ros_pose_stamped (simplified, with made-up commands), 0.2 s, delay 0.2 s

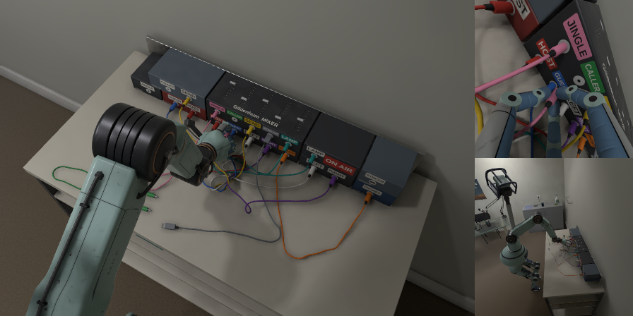R 646 76 57, 83 7 -56, 36 -84 41, 10, tips 0 -13 146, 11 6 145, -11 7 146. Base. Camera 63 -262 1046, 46 24 -86, 48 -88 2
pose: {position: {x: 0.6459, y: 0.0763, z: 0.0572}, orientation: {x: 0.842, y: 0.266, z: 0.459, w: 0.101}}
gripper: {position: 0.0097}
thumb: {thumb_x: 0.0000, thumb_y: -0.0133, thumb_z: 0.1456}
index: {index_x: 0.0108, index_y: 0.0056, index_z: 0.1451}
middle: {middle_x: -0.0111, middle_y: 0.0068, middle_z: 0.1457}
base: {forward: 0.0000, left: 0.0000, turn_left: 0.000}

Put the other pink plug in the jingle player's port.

pose: {position: {x: 0.6166, y: 0.0817, z: 0.0949}, orientation: {x: 0.801, y: 0.271, z: 0.525, w: 0.103}}
gripper: {position: 0.0027}
thumb: {thumb_x: 0.0000, thumb_y: 0.0039, thumb_z: 0.1359}
index: {index_x: -0.0114, index_y: -0.0066, index_z: 0.1286}
middle: {middle_x: 0.0103, middle_y: -0.0056, middle_z: 0.1314}
base: {forward: 0.0001, left: 0.0000, turn_left: 0.000}
